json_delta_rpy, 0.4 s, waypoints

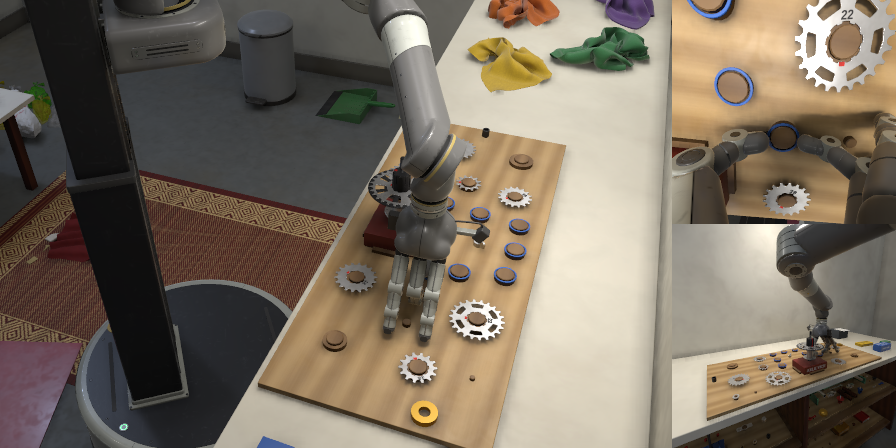R 418 -425 24, 0 0 -100, -54 -84 0, 32, tips 0 -30 158, 30 115 165, 0 26 160, -30 117 163. Base. Camera 22 -1268 924, 21 74 -64, 96 -28 -1

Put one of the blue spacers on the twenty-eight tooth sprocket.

{"arm": {"position": {"x": 0.6, "y": 1.3, "z": 29.9}, "grip": 0.11, "thumb": {"thumb_x": 0.0, "thumb_y": 3.9, "thumb_z": -1.0}, "index": {"index_x": 0.0, "index_y": -6.7, "index_z": 3.6}, "middle": {"middle_x": 0.0, "middle_y": -4.9, "middle_z": -0.9}, "ring": {"ring_x": 0.0, "ring_y": -7.0, "ring_z": 5.0}}}
